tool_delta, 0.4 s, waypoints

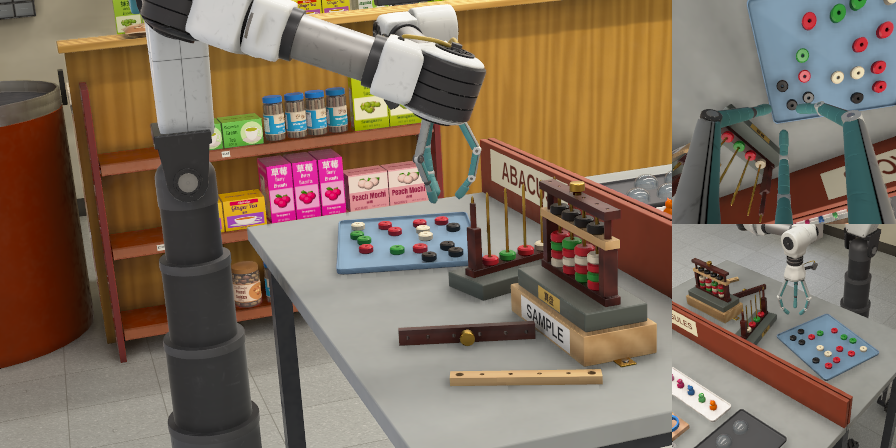R 153 489 1854, 0 100 0, 65 0 76, 42, tips 0 -28 200, 24 14 200, -24 14 199. Base. Camera 1468, -2 28 96, 100 8 0

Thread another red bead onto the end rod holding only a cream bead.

R569514596500501511501t500499500i501500500m500500500 B500500500
